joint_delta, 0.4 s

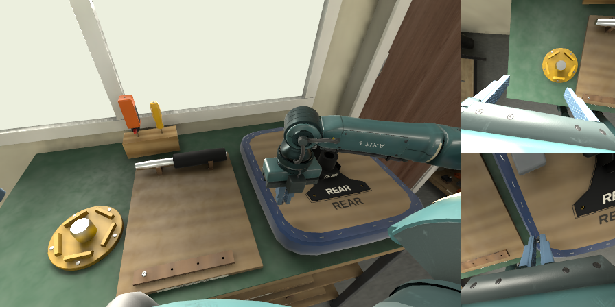R joints 59 68 -68 126 -104 91 72, 353 -275 120, 1 0 -100, -28 -96 0, 10. L joints 92 61 -77 111 -99 97 31, 474 291 278, 29 8 -95, -29 -94 -17, 110. Torso joints 416. Base. Head -23 42. Camera 107 -33 551, 69 -29 -66, -39 -92 0

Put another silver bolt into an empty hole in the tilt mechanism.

R479626520439544443274491
